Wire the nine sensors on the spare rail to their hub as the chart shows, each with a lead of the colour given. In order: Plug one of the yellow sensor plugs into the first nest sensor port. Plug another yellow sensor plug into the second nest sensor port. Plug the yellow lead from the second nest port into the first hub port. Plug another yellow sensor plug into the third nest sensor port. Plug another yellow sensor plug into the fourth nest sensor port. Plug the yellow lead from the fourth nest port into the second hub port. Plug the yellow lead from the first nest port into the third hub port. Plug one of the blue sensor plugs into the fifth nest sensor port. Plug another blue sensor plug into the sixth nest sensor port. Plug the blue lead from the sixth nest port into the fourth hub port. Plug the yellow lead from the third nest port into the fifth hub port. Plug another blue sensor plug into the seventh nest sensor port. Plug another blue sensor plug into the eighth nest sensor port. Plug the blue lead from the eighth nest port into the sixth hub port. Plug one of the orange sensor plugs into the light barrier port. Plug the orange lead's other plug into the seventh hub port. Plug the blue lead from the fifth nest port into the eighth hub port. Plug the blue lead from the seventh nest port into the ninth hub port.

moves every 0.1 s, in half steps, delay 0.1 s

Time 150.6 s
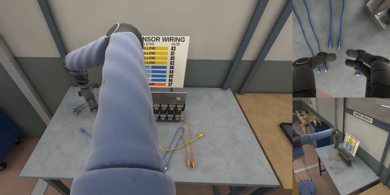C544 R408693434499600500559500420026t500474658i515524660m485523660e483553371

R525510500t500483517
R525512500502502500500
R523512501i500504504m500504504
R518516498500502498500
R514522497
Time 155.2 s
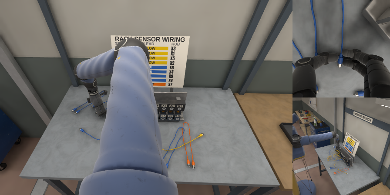C544 R417708435501600500557499418010t500481658i515511660m485515660e487565372

Rt500504499i500498499m500498499
Rt500510496i500495496m500493497
R497498497t500515493i500491494m500488495
R493482498t500515492i500489493m500488494
R485462497m500488494
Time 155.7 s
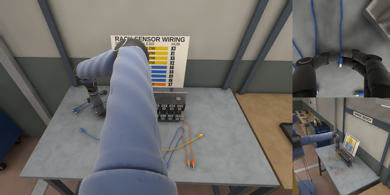C544 R417708435501600500557499418006t500483658i515509660m485514660e487565372

R471440499t500514492i500488493
R456426498t500513493i500489494
R452412497t500510495i500491496m500491496
R456400498
R466384496t500511494i500490495m500490495
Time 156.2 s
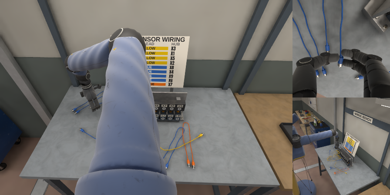C544 R409692435501600500557500418005t500484658i515509660m485514660e483555372

R472372496t500512493i500489493m500488494
R476362495t500514493i500487493m500487494e487422489
R476362494498500500500t500515492m500487493e484420485
R474360494e486424483
R476362494500500502500m500487493e486426483
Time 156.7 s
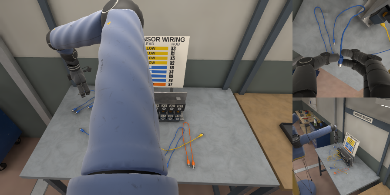C544 R402658435500600500557500418005t500484658i515509660m485513660e482534369

R474362494
R478362493503500503500
R476364494503500503500
R480362495503500503500
R480360495505500505500
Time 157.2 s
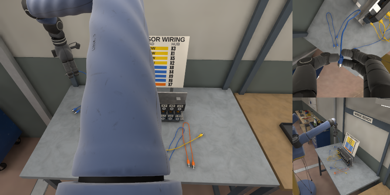C544 R396622433498600503557504418004t500484658i515509661m485513660e483512363

R486360493508500506500
R490362494508500506500e506432468
R493364496508500506500t500513493m500488494e503428462
R493376496510500506500t500510494i500490494m500490495e500424457
R495392497510500506500e505434460
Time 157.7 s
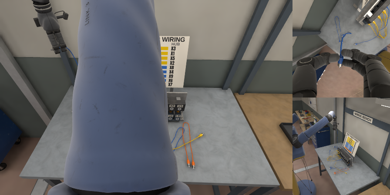C544 R393585433492599510557513419004t500484658i515509661m485514660e486492354

R497418497508500506500
R500446498505500505500
R500474500
hold
hold
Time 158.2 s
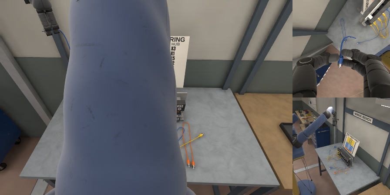C544 R393566432488598516556520420005t500484658i515509661m485514661e489481347

hold
hold
hold
R497496495
hold
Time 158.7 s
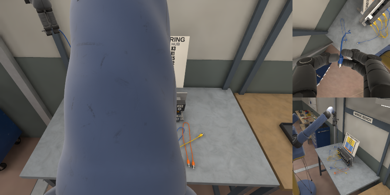C544 R393567432488598516556520420005t500484658i515509661m485514661e489480347

hold
hold
R496490491499514502500
R496482483497528503500e494492493
R500476465494532501500t500511494i500489494e494478483
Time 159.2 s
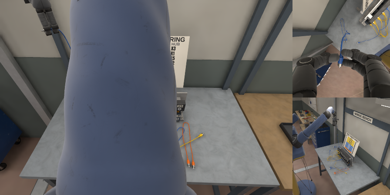C544 R393566432487598516553520418005t500484658i515509661m485514661e489480347

R502474448492532502500t500513493i500488493m500488494e500478484
R503474444490534502500t500514492i500487492m500487493e506478482
R505482443490534500500t500515492m500486493e502476483
R505488443490532500500e504478483
R505496437488532501500e505476480
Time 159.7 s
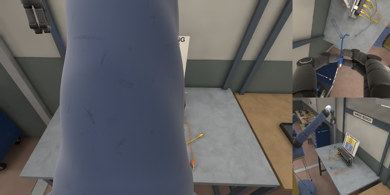C544 R394561420490599513524515404004t500484658i515509661m485513661e491473341

R510498421487534497500e509476479
R512500405486534495500e510468473
R513502400486534495500e513476478
R512500406488532495500e514478480
R512496423491532496500e513478478
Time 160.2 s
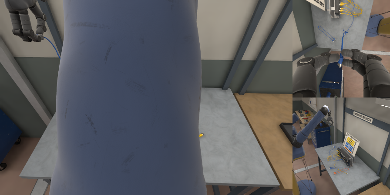C544 R397561399495600505493505400004t500484658i515509661m485513661e496465334

R512496437493534498500e517486486
R511498444493534498500e524500498
R511504444494532499500e526508506
R512516448495534497500
R513526452495534497500e518508506
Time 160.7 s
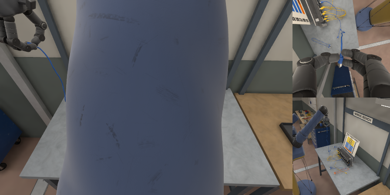C544 R401561381497600501463500407004t500484658i515509661m485513661e503461330

R509538469496532499500e514506505
R513548486496532501500e520518516
R546564501496532499500e544536526
R584576508497532497500e567546531
R605584509497528495500e581552528
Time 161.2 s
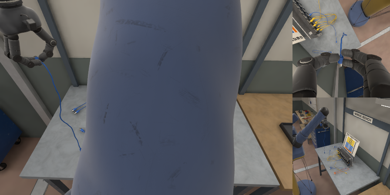C544 R408574375499600499436498423004t500485658i515509661m485513661e510465333

R609586508497526497500e582552523
R609588508497526497500t500513492i500487493m500487493e585556518
R607584507498526499500t500514492e588556514
R603582508498524500500t500515491i500486492m500486492e591558509
R601578508500524500500e595568508
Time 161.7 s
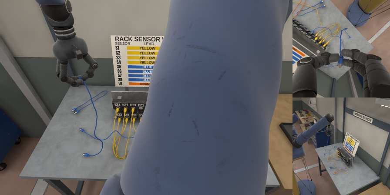C544 R438597379500600496419498442004t500485658i515508661m485513661e534479338

R603580510500524500500e600580506
R605586509499524502500t500514492i500487492e602582498
R603592510499524504500t500511494i500489494m500489494e600578490
R598600507499522506500e595580485
R588604505499520506500t500513493i500488493m500488493e590580482
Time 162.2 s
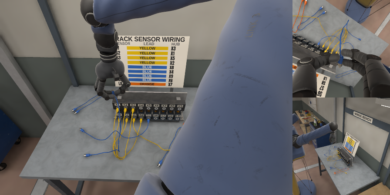C544 R466621382496600495408494462004t500484658i515508661m485513661e560499338

R583610504500518508500t500514492i500487492m500487493e584590482
R580614505500516508500t500515491i500486492m500486492e579590479
R578620506498516511500e576592475
R575620504499516513500e570592473
R575620504499516513500e567592469
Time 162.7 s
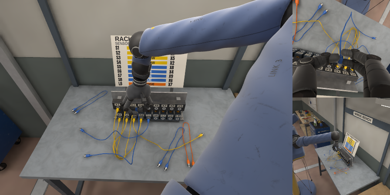C544 R488651384487599494404486477003t500485658i515508661m485513661e582521333

R573620505499514513500e564590466
R574618507499514513500e556586466
R562608520501514512500e539578476
R549594533502512510500e515570494
R530574548501506506500e504566507
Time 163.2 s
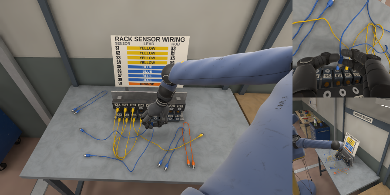C544 R507683388474596494404474491003t500485658i515508661m485513661e595543326

R516554556501502504500e495576514
R504536550502502501500e495570512
R500524541t500514492i500487492
R497510523t500513493i500488493m500488493
R497498511t500511494i500490494m500490494
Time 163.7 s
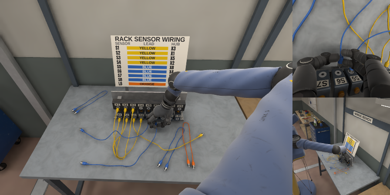C544 R512699400471595495405470494003t500485658i515508661m485513661e594559329

hold
hold
hold
hold
hold
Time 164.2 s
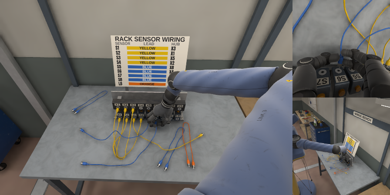C544 R512699402471596496405471494004t500484658i515508661m485513661e593559330

R498496500
hold
hold
hold
R498498499500502500500
R500498498504508499500
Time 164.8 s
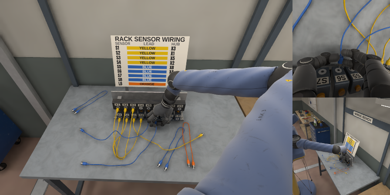C544 R512699402471596496405471494004t500484658i515508661m485513661e593559330

R500498500504512499500
R499498502
R498498507502502500500
R498498509
R498496509504502501500
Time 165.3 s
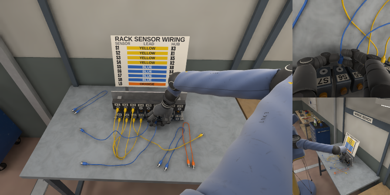C544 R512699404471596499404471499004t500484658i515508661m485513661e594560329

R498494509506502501500
R500494508508502500500i500489494m500488494
R500494508t500513493i500488493m500487493
R500494510504502499500t500514491i500487492m500486492
R499494513t500515491
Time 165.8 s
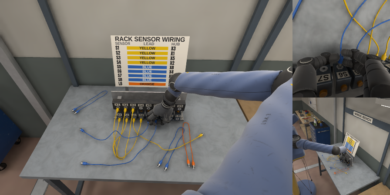C544 R512699406471596504404471499004t500484658i515508661m485514661e595561327

R499494515
R499494515
R501494514
R500496498
hold
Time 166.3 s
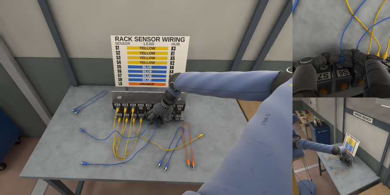C544 R512699407471596505404471499003t500485658i515508661m485514661e595562328

R500496498
hold
hold
hold
R500494498
R499494496
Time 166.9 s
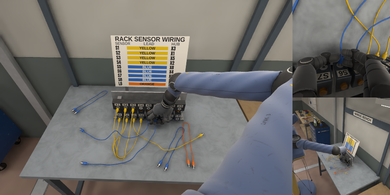C544 R512699407471596505404471499003t500485658i515508661m485513661e595562327

hold
hold
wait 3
Rt500513492i500489493m500488493
R499496496t500505496i500499496m500496496
R499498496t500495500i500510498m500505498
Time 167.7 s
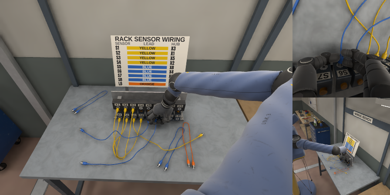C544 R512699407471596505404471499003t500485658i515508661m485513661e596561327

Rt500491501i500513499m500508499
Rt500491502i500513501m500509500
R498496499t500495500i500507501m500506500
Rm500502500
R500492498
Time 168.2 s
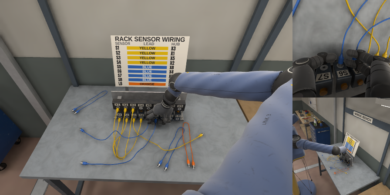C544 R512699407471596505404471499024t500476659i515522660m485523660e596561327

R503478489
R506462476500500498500
R506450455496500493500
R497444437495498487500e511464487
R482440424494494483500e500456498
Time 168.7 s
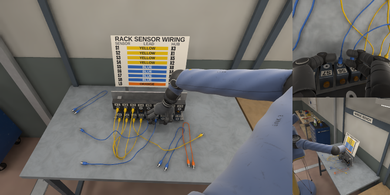C544 R514691400474597504403474500024t500476658i515522660m485522660e599558324

R462444421493488481500e481456517
R429452429494474483500
R403458439497464488500
R386464447498456492500e433472564
R381468451499454494500e422470568
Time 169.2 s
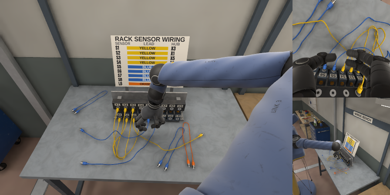C544 R498679382487599499403487480024t500476658i515522660m485522660e593547329

R379472451499454494500e412474571
R377478450501454496500e408482570
R379488449501452496500e404488569
R379500449501452498500e393494569
R379510449501454498500e384504565
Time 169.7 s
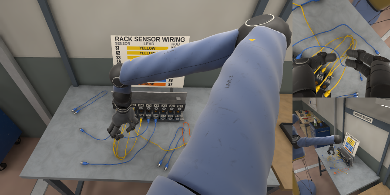C544 R467674369494600495420492440024t500476658i515522660m485522660e569540348

R379516451503456497500e381510562
R383526450503456497500e380520556
R383528452504454499500e374520549
R385538452504456499500e375530543
R387540451504458499500e371534536
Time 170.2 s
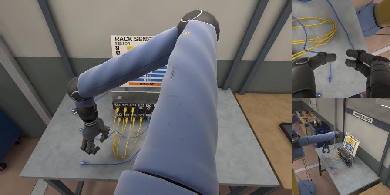C544 R436681356499600497452496412024t500476658i515522660m485522660e534542364

R394540454504460499500e377532528
R408538459504464501500e393532518
R429528470502472501500
R454518478502482501500
R477504489502490501500
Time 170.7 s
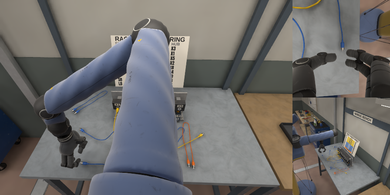C544 R412691346500600499482499402024t500476658i515522660m485522660e503550371

R493500496
hold
hold
R509512496
R521526495500498500500
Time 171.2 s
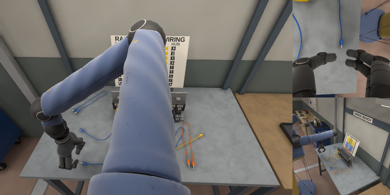C544 R410692345500600500485500401024t500476658i515522660m485522660e499551371

R535540493
R541548492500496500500
R531548492
R515540494e506526501
R503532497
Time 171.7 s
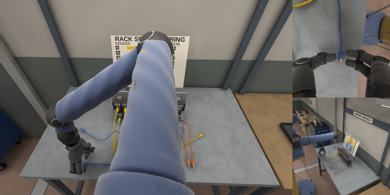C544 R419703344500600499487499401024t500476658i515522660m485522660e506559371

R498524499
R499514496
R500502498
hold
hold
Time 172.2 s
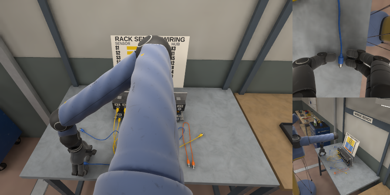C544 R419708344500600500487500401024t500476658i515522660m485522660e505562371

Rt500505500i500496500m500496500
R496500499i500495500
Rt500505500m500495500
Rt500503501i500496501m500496501
Rt500502501i500496501m500496501
Rt500503500i500495500m500495500
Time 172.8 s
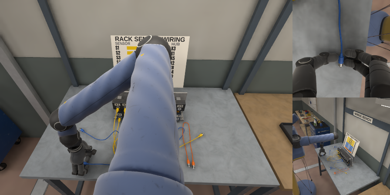C544 R419708344500600500487500401013t500482658i515517660m485517660e505563371

Rt500498500i500495500m500500499
Ri500495500m500501500
Ri500495500
Rt500502499i500499499m500498499
Rt500509496i500495497m500494497
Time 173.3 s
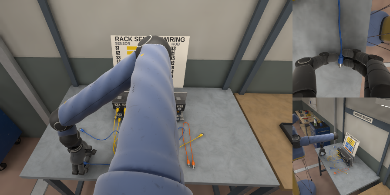C544 R419708344500600500487500401010t500481658i515511660m485516660e505563371

Rt500514493i500492495m500489495
Rt500514492i500490494m500488494
Rt500513493i500489494
Rt500513493
R498488499
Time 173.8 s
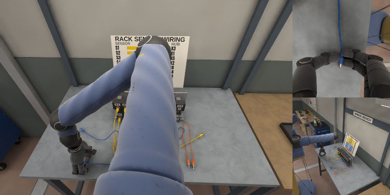C544 R419708344500600500487500401005t500484657i515510659m485514659e505563371

R498468499t500510495i500491496m500491496
R500446498t500509496i500492497m500492497
R502426500500502500500i500492496
R516410506500514500500t500510495i500491495m500490496e533432492
R537402516500530498500t500512494i500489495m500489495e561424487
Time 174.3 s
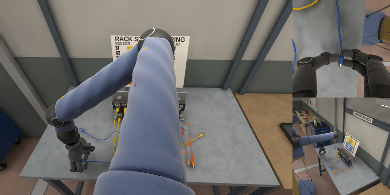C544 R419698344499600500486500401005t500484658i515510660m485515660e507555371

R560402527500546498500t500513493i500488494m500488494e587430479
R576402535500560498500t500514492i500488493m500487493e612436471
R590406542498570500500i500487493e626444459
R599414542498574500500t500514492e630448450
R611436543498574499500e637464444
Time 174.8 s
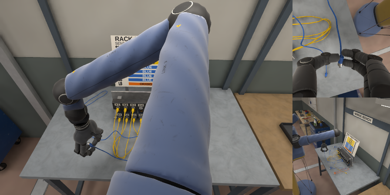C544 R436672352499600500444500417005t500485658i515510660m485514660e532536364

R619460541498574499500e638490440
R624486546494572501500e642512432
R626510552491566506500e640530425
R617524566493554512500e633542420
R600530583495542520500e617554422
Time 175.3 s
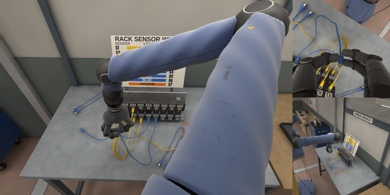C544 R468664365495600497405495469004t500485658i515510660m485514660e569534347

R580532594495528524500e593554434
R559530599496516526500e563550454
R537526594499510523500e533540475
R521520586501506514500
R509514570502502508500
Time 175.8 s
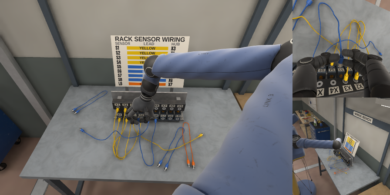C544 R488672390474596494404474494004t500485658i515510660m485514660e589546333

R501508553
R497504532t500513493i500489493m500488494
R497500511t500510495i500491495m500490496
hold
Rm500490495
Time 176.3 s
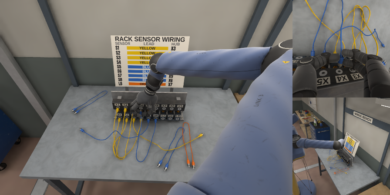C544 R490675402470595495405470495005t500485658i515510660m485514660e587549335

Rt500511494
hold
R497498503504504499500
R496498507506508499500
R496498507506508499500
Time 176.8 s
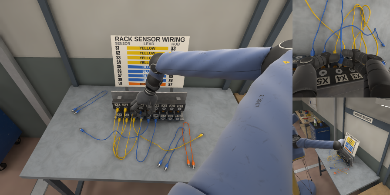C544 R489675403471596497405470495005t500485658i515510661m485514661e587549335

R498496507
R498496509
R498496509
R498496509
R500496508
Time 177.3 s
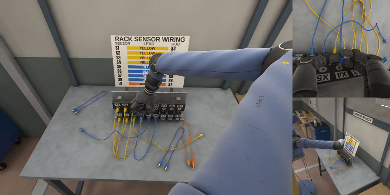C544 R489675405471596500404471498005t500485658i515510661m485514661e587550336

R500496508t500512493i500489494m500489494
R498496511t500514492i500488493m500488493e493498506
R499496513t500515491i500487492m500487492e493496506
R499496515
R499496515m500487493
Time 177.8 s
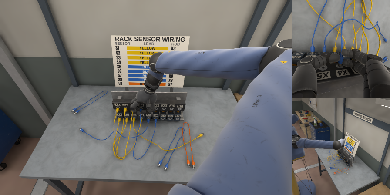C544 R489675407471596500404471498004t500485658i515510661m485514660e585549336

R499496513
R498498499
R498496499
hold
R498496499
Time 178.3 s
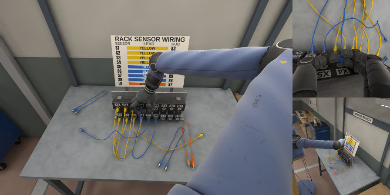C544 R489675408471596500404471498004t500485658i515510660m485514661e585550337

hold
hold
R498496499
R497496497
hold
Rt500513492i500488493m500488493
Rt500510495i500491495m500490495
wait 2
Rt500511494
Rt500509494i500492495m500492495
R497498497t500502497i500500497m500498497
R497500497t500494500i500509499m500506499
